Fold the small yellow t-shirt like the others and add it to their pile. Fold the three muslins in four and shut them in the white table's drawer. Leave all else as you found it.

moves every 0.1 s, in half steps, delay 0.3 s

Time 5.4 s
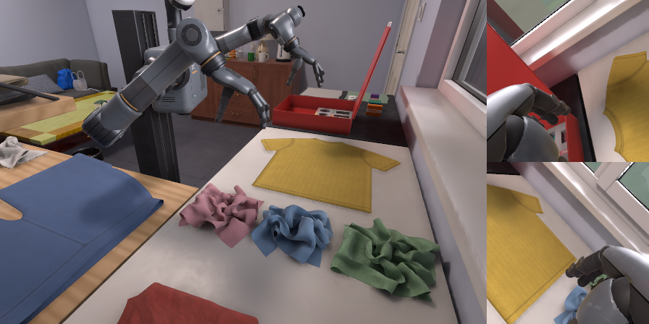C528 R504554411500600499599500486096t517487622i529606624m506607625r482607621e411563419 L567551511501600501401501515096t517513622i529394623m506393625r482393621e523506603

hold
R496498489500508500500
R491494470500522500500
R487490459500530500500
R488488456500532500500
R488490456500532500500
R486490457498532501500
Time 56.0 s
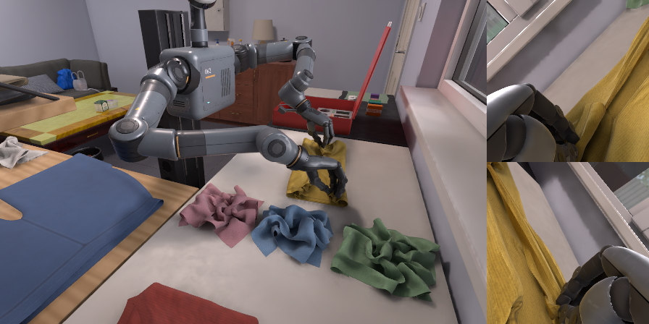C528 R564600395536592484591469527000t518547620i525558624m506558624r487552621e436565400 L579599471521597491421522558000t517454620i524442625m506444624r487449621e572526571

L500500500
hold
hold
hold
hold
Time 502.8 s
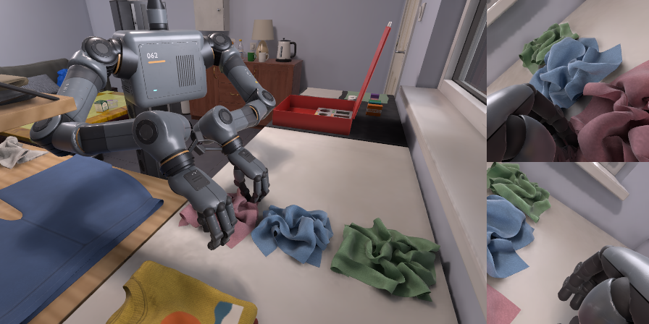C528 R491589345504600497577495436027t517525623i525569625m506569625r485569621e391561401 L511605393502600498413503550000t515454619i524444623m506442623r487445621e522568491

Lt505480490i499516493m500508497
Lt506477488i499517492m500509497r500501500
Lt506476487i499518492m500509496
Lr500501500
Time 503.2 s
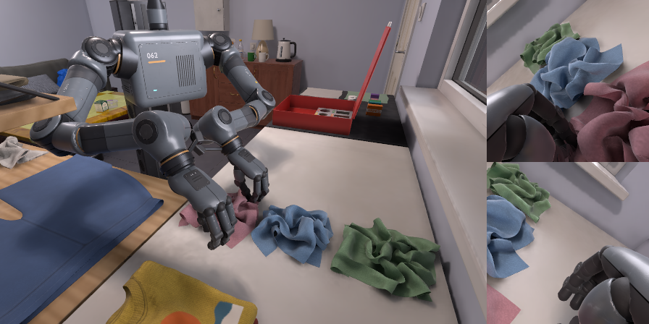C528 R491589345504600497577495436027t517525623i525569625m506569625r485569621e391561401 L511605393503600498413503549000t515453620i524445624m506443624r487447621e522568491

Lt506476487
Lt506475486i499518491r500501500
Lm500510496
hold
hold
L500508500
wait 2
R504508507 L503494505
R508516516 L508480509
R511518522 L511470510i499518491
R509516523 L510468513500502500500
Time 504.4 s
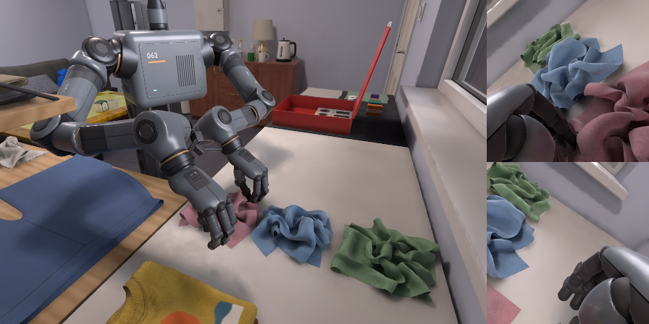C528 R491589345504600497577495436027t517525623i525569625m506569625r485569621e391561401 L511605393503600498413503549000t515453620i524446624m506443624r487448621e522568491

R510514524 L509476515
R510512524 L511486522500504500500
R507510524e498502501 L510488524500506500500
R508510525501498502500 L510488524
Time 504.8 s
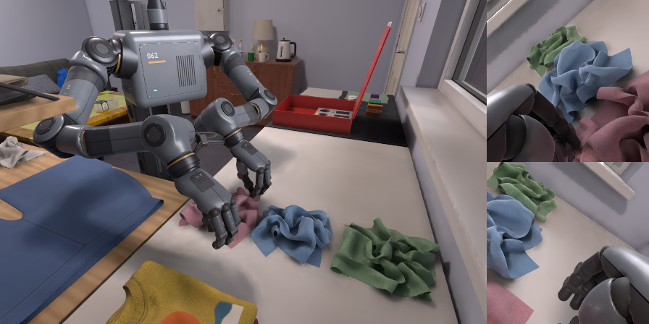C528 R493593350504600497577495436027t517525623i525569625m506569625r485569621e391564402 L513599396502600498413503550000t514452620i524446623m506443624r487448621e525567493

R507508524 L509488523500504500500r500501500
R509508523 L511490522502506499500
R508510525501498502500 L511490522
R507510524 L509488523500504500500
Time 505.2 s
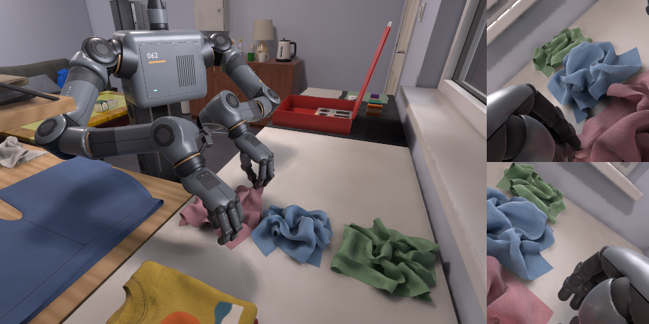C528 R495595355503600497577496437027t517525623i525569625m506569625r485569621e391565403 L515596401502600498415503553000t514452620i524447623m506443624r487448621e529568498

R505506516 L505492516
hold
hold
hold
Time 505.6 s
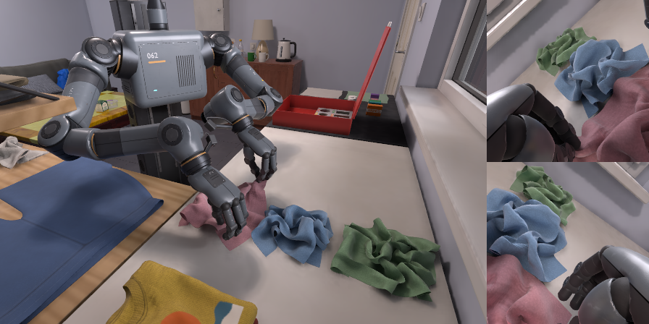C528 R497597360503600498578496437027t517525623i525569625m506569625r485569621e392566404 L518594406503600498417503556000t514452619i524447623m506443624r487449621e531568502

hold
R504504495500502500500i500499500 L500500500
R507510491500506500500t500501500r500499500
R505512490501508502500m500499500
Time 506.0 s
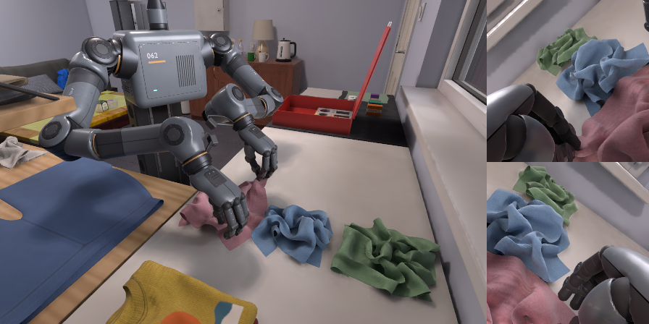C528 R497597360503600498578496437027t517525623i525569625m506569625r485569621e392566404 L518594406503600498417503556000t514452619i524447623m506443624r487449621e531568502

R507512491501506502500
R504512495
R500510500
R497510502
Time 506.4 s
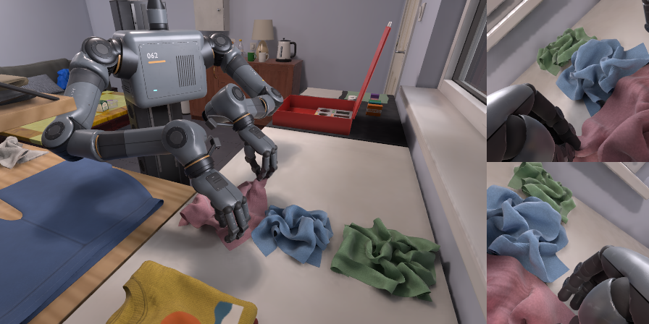C528 R498599358502600498575497434025t517526623i525568625m506568625r486568621e394567404 L518594406503600498417503556000t514452619i524447623m506443624r487449621e531568502

R496510505
hold
R498502501
hold
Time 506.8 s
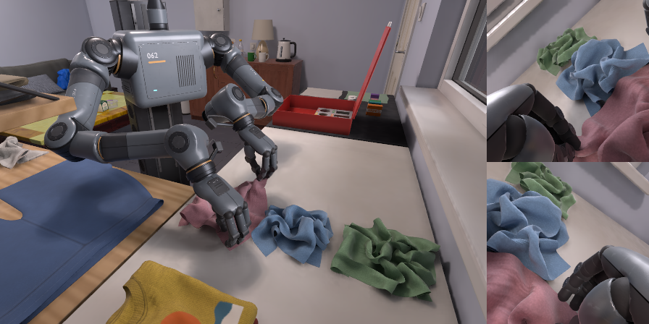C528 R498602358502600498575497434025t517526623i525568625m506568625r486568621e394567405 L518594406503600498417503556000t514452619i524447623m506443624r487449621e531568502

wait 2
R500502500
R500504500
R500506500
R500506500
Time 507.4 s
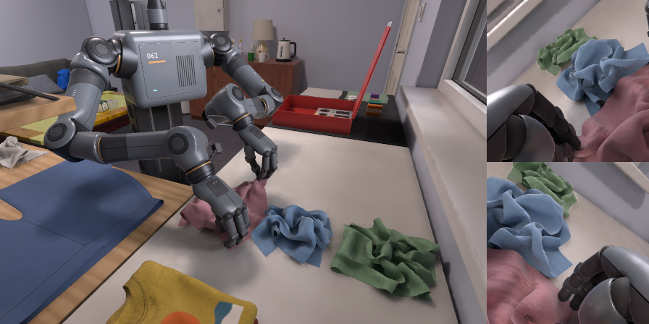C528 R498602358502600498575497434025t517526623i525568625m506568625r486568621e394568405 L518594406503600498417503556000t514452619i524447623m506443624r487449621e531568502

R500506500
R500506500
R500508500
hold
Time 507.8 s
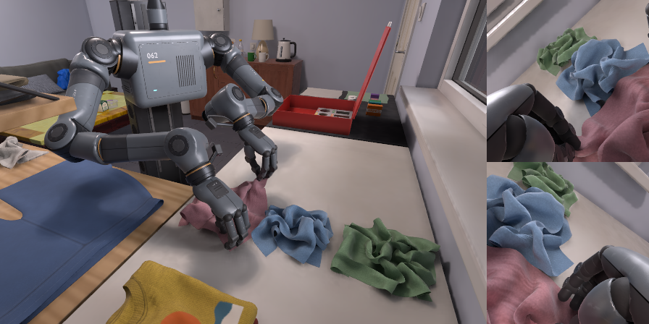C528 R498603358502600498575497434025t517526623i525568625m506568625r486568621e394568405 L518594406503600498417503556000t514452619i524447623m506443624r487449621e531568502

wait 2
R502506499 L502500499
Rt501500501
R500508500t501503500i500497500m500499500r500496500
Rt501512497i499492498m500496499r501494500
Rt502520494i499488497m500493498r501494500
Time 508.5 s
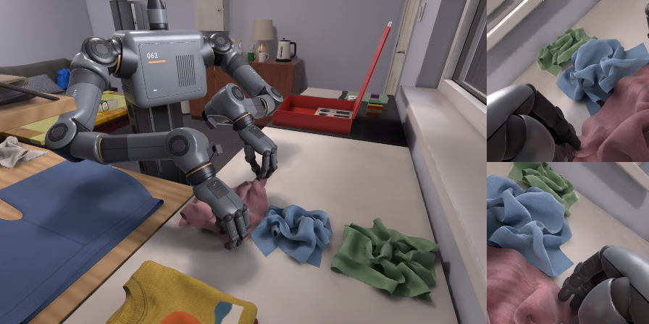C528 R498603358502600498575498434026t516525623i525568625m506568625r486568621e394568405 L518594406503600498417503556000t514452619i524447623m506443624r487449621e531568502

R500506500t502516495r500496500
Rt501512496i499493498m500496499r500497500
R500504500t500504499i500497499m500498500r500497500
R498504501t500499501i500499500
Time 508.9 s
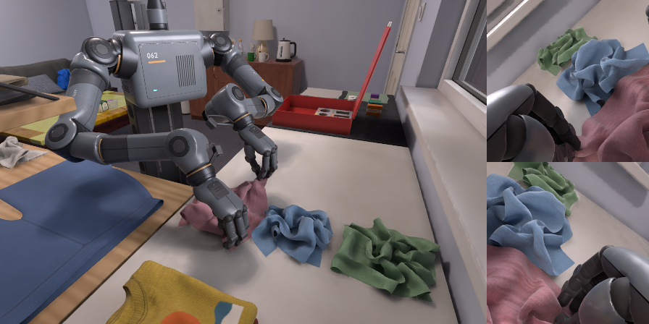C528 R498604358502600498575498434001t518542619i524557622m506562623r486561621e394568405 L518594406503600498417503556000t514452619i524447623m506443624r487449621e531568502

Rt500496502i500500501m500500501r500497500
R499506498t500495502i500501501m500501501
Rt500495502r500498500
Rt499495502i500502501m500501501
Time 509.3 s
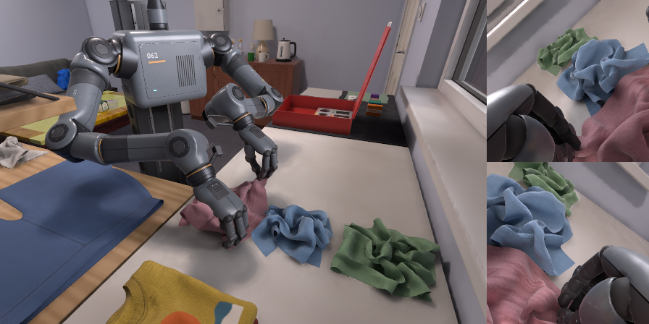C528 R498604358502600498575497434002t518540621i524556623m506560623r487557621e394568405 L518594406503600498417503556000t514452619i524447623m506443624r487449621e531568502

Rt499495502i500503501r500499500
Rt499495502m500501501
Rt499494502i500504501m500502501r500503500
Rm500501501r500505500 L499500498
R498508501r500505500
Rt500498501i500501500r500499500
Rt500506498i500496499m500498499r500496500
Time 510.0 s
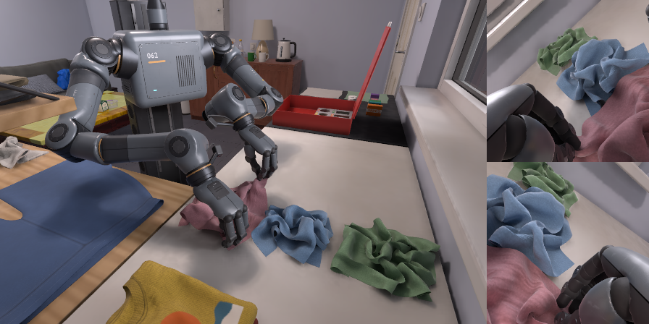C528 R498604358502600498575497434006t517538622i525560624m506561624r486559621e394568405 L518594406503600498417503556000t514452619i524447623m506443624r487449621e531568502

Rt501513495i499492497m500496498
Rt502514495i499491497m500495498
Rt503519492i499489496m500494498
Rt503522489i499486495m500494498
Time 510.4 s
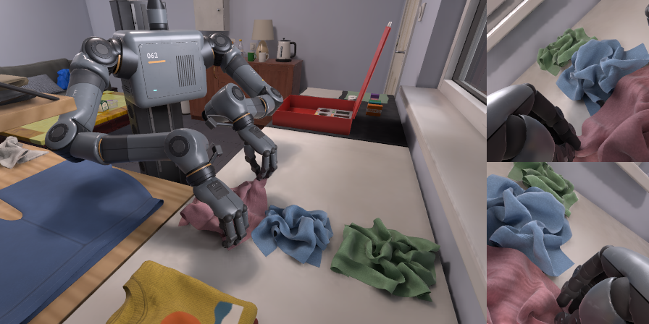C528 R498604358502600498575497434000t517542620i524557623m506559623r487557621e394568405 L517594406503600498417503556000t514452619i524447623m506443624r487449621e531568502

Rt504524488i499484494m500494498r500499500
R500506500t504523487m500494497r500498500 L501502502
Rt504524487i499483493m500493497r500497500
L502500499
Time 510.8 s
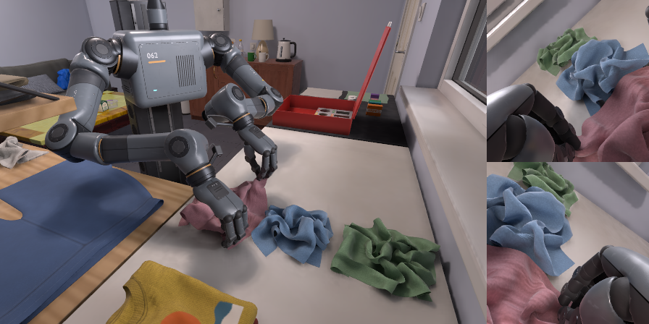C528 R498604358502600498575497434000t517546620i524556623m506555622r487556621e394568405 L517594406503600498417503556000t514452619i524447623m506443624r487449621e531568502

Rt504524486
Rt504525486i499482492m500492497r500499500
hold
Rr500499500
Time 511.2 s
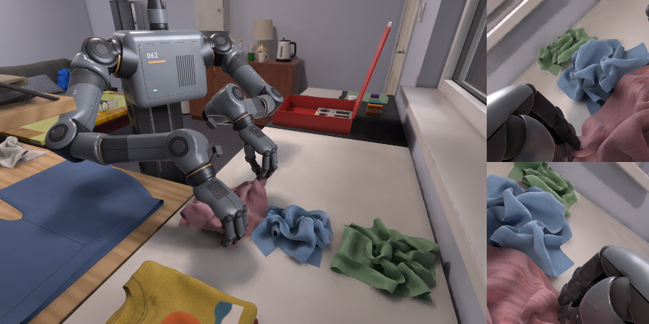C528 R498604358502600498575497434000t517546620i524556623m506555623r487553621e394568405 L518594406503600498417503556000t514452619i524447623m506443624r487449621e531568502

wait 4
R499490503499498498500 L501494502499500498500e507492500
R498472504498496497500 L503486505498500497500
R495460503498494497500 L501482506498500497500
R497458507498494497500 L501482506498500497500
R499456505497494495500 L501482506497500495500
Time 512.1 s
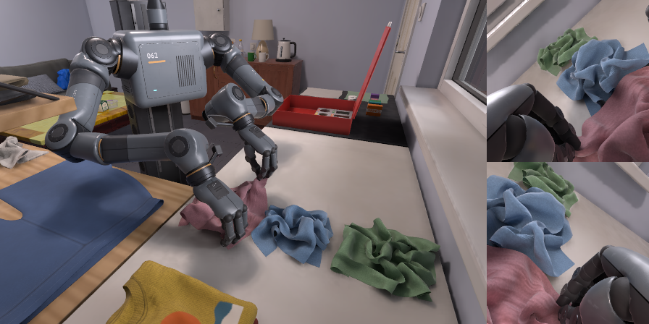C528 R498602359503600497576496435000t517546620i524556623m506554623r487552621e393568405 L518593406503600498417504556000t514452619i524447623m506443624r487449621e532567502

R498458504497494495500 L504482507497500495500
R497460507498494497500t505526486 L505474509497500495500
R497460507497494495500r500499500 L508466509497502495500
R496458505497494495500i498482492 L508464509497502495500
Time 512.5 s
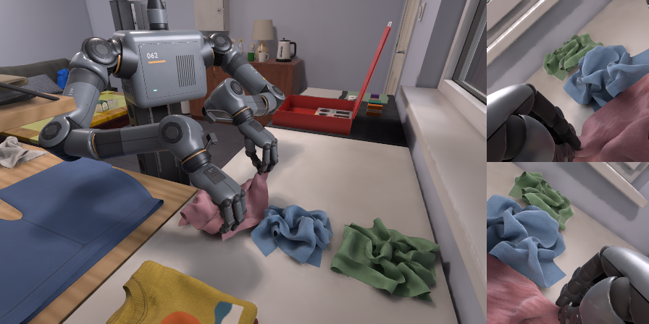C528 R497593360507600495578492438000t517546620i524556623m506554623r487552621e390566404 L518589407507600496417508556000t514452619i524447623m506443624r487449621e533566503

R497460507497492495500m500492497 L508464509497502495500
R497458507497492495500m500491496 L508464509497502495500
R497460507497494495500t505526485i498481491 L508464509497502495500
R497458507497494495500 L508464509497502495500
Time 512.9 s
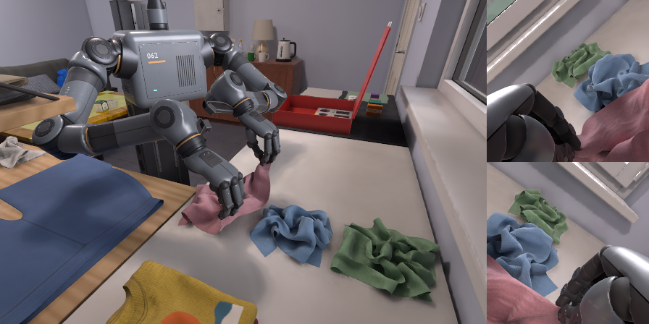C528 R497584361510599494581488442000t517546621i524556624m506555623r487552621e388564402 L520582409510599493418512556000t514452619i524447623m506442624r487449621e535564504

R497460507497492495500 L508464509497500495500e514484503
R497460507496492493500 L508464509497500495500
R496462505497494495500 L508468509497502495500
R498478504499496498500 L503480505i499513494
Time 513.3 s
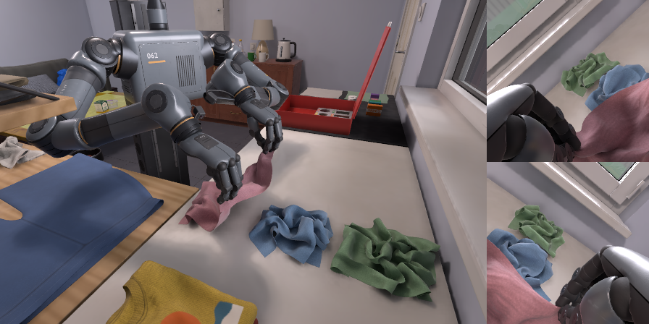C528 R496575362515599492583483447000t517546621i524555624m506554623r487551621e386562401 L522574411514599490420517557000t514452619i524448623m506442624r487449621e537561505

R500492500499498498500 Lt508478488m500512494
hold
L500500500i499513493
Li499514493
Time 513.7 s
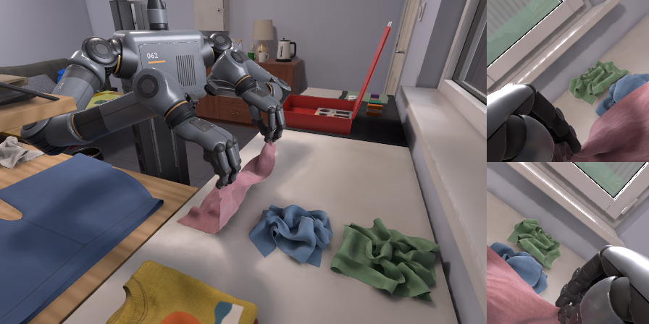C528 R496569363518598490585480451000t517546621i524555624m506554623r487551621e385560401 L523568412517598488421520557000t513450618i524451622m506442625r487449621e539560505

Lr500501500
L501500502
L503500501t508478487m500513494
hold
hold
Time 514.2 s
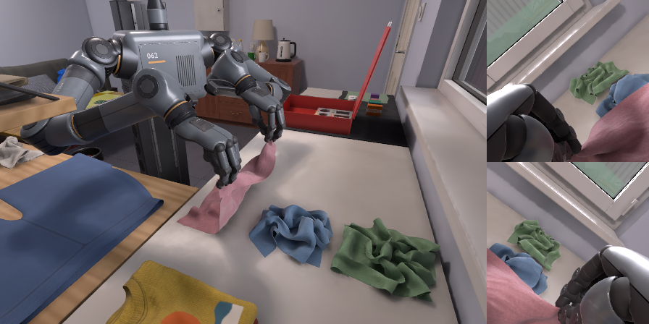C528 R496569363518598490585479451000t517546621i524555624m506554623r487551621e385560401 L523568412516598488421520557000t513449619i524452622m506441625r487450621e539560505

hold
R500496500 L500496500
R500488500e499484498 L500488500e501488502
R500476500e499472498 L498476501e501474502
R499464503e500462500 L498466501e501464502
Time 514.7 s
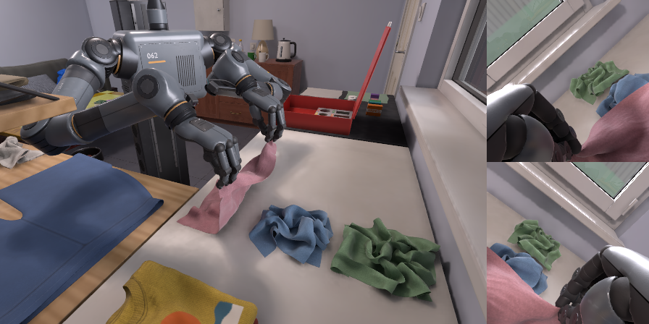C528 R496569363518598490585479451000t517546621i524555624m506554623r487551621e385560401 L524568413516598489421520557000t513449619i524452622m506441625r487450621e539560505

R499456503e500458500 L498456501e500460500
R500448500e501454497 L500448500e501456497
R500452500e502456499 L500452500e502458499
R500454500e502458499 L500456500e500458500
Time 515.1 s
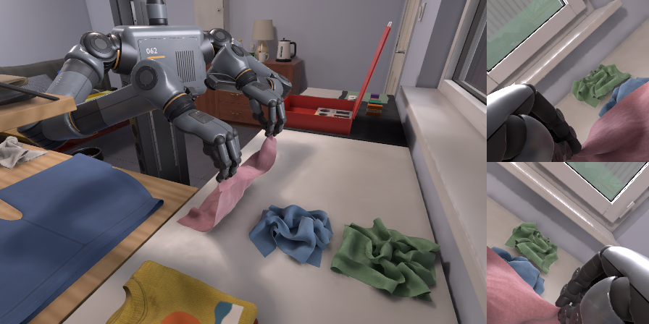C528 R496563363518598490585479451000t517546621i524555624m506554623r487551621e385552400 L523562413516598488421520557000t513449619i524452622m506441625r487450621e539552505

R500458500e500458500 L501458502e500460500
R500458500e500458500 L501458502e500460500
R500458500e500460500 L498460501e500460500
R500462500e500462500 L498462501e501460502
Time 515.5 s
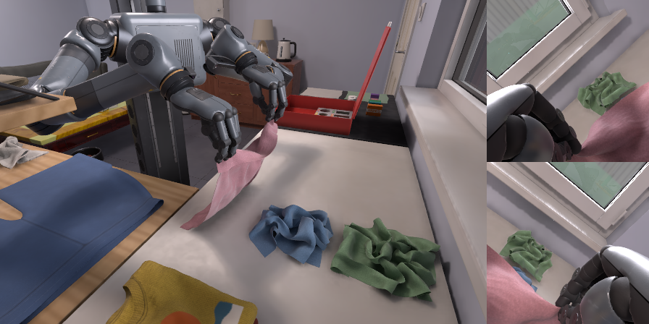C528 R496552363518598490585479451000t517546621i524555624m506554623r487551621e385543400 L523551412516598488421520557000t513449619i524452622m506441625r487450621e539543505

R500462500e500462500 L500462500e501460502
R500462500e500462500 L500462500e500460500
R500462500e500462500 L500462500e500462500
R500464500e500462500 L500464500e498464501
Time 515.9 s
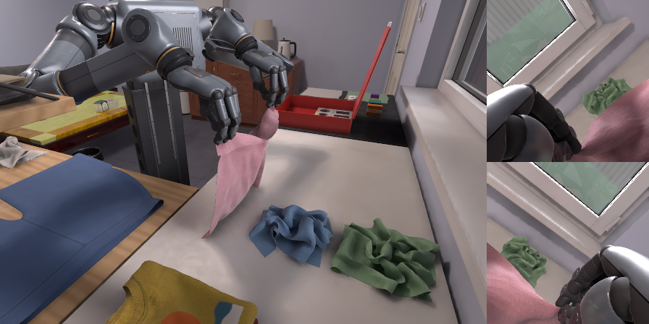C528 R496543363518598490585479451000t517546621i524555624m506554623r487551621e385534400 L523542413516598488421520557000t513449619i524452622m506441625r487450621e539534505

R498460501e500460500 L500460500e498462501
R498458501e500458500 L500458500e501458502
R501460502e500460500 L500462500e501458502
R501468502e499462503 L500468500e500462504
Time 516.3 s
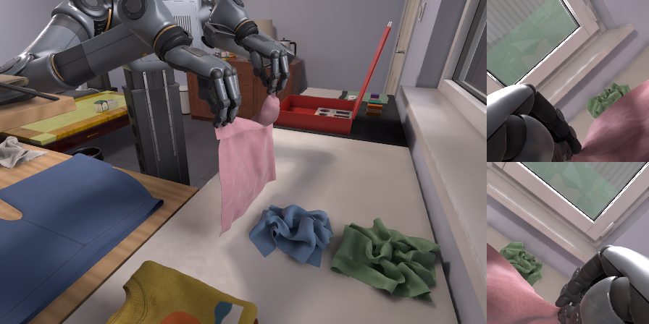C528 R496535363518598490585479451000t517546621i524555624m506554623r487551621e385525400 L523534413516598489421520557000t513449619i524452622m506441625r487450621e539525505

R500480500e499472503 L500480500e499472505
L500492500
hold
L500498500
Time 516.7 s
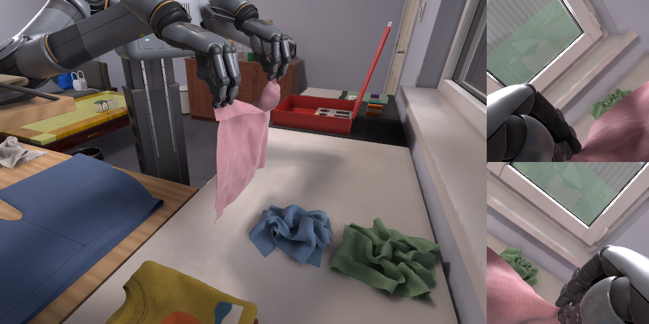C528 R496527363518598490585479451000t517546621i524555624m506554623r487551621e385517401 L523526412516598488421520557000t513449619i524452622m506441625r487450621e539517506

hold
hold
hold
hold
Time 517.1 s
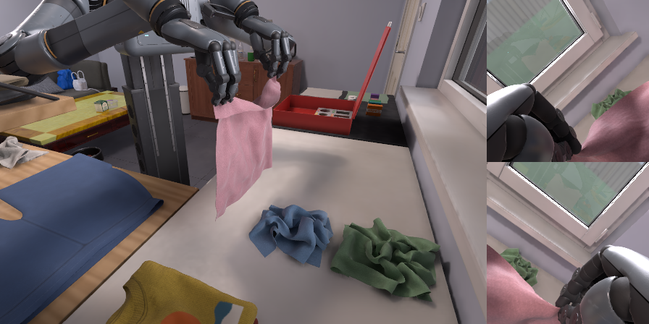C528 R496527363518598490585479451000t517546621i524555624m506554623r487551621e385517401 L523526412516598489421520557000t513449619i524452622m506441625r487450621e539517506

R500498500
hold
hold
hold
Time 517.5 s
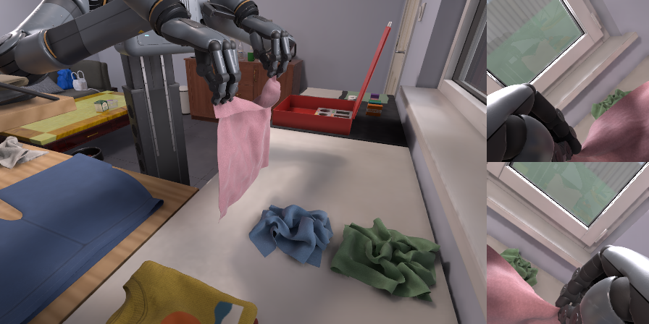C528 R496527363518598490585479451000t517546621i524555624m506554623r487551621e385517401 L523526413516598488421520557000t513449619i524452622m506441625r487450621e539517506

hold
hold
hold
hold
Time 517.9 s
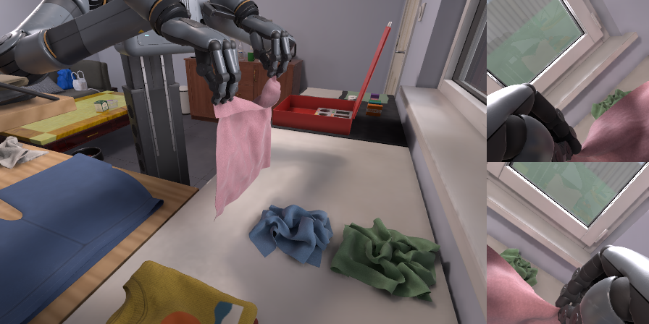C528 R496526363518598490585479451000t517546621i524555624m506554623r487551621e385517401 L523526413516598488421520557000t513449619i524452622m506441625r487450621e539517506

hold
hold
hold
hold
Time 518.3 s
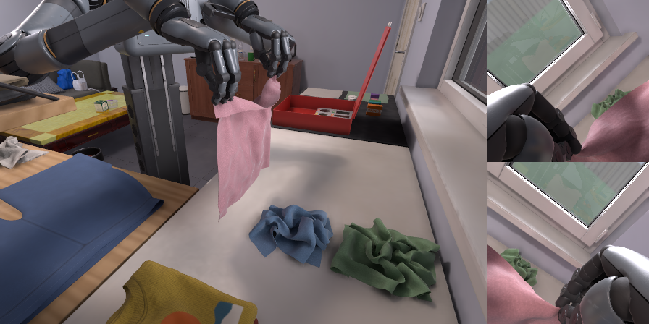C528 R496526363518598490585479451000t517546621i524555624m506554623r487551621e385517401 L523526413516598488421520557000t513449619i524452622m506441625r487450621e539517506

hold
hold
hold
R495494508499508498500 L512494500499508498500
